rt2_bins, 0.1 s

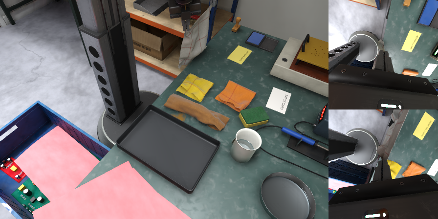R 249 85 220, 0 24 -97, 80 58 15, 2. L 252 313 221, -1 7 -100, 100 -1 -1, 2. Base. Camera 637 -634 741, -35 51 -79, 83 56 0

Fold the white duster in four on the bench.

0 130 128 126 128 127 129 255 131 128 125 128 127 128 255 128 128 128
